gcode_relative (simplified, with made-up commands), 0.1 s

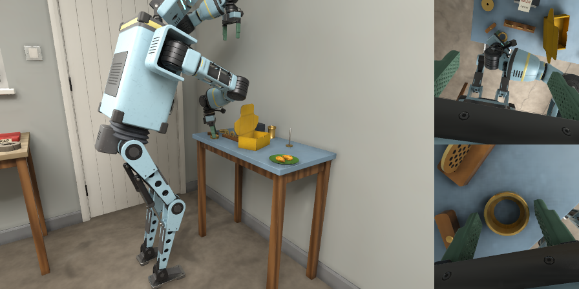R 391 -7 772, 16 -13 -98, -60 -80 1, 66. L 506 -4 1323, 0 0 -100, 0 -100 0, 110. Base. Camera -427 -1267 1140, 53 80 -28, 83 -55 0

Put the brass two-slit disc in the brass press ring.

T1 G91 G1 X0.5 Y0.2 Z15.8 A0.2 B-0.3 C1.9 S65.8
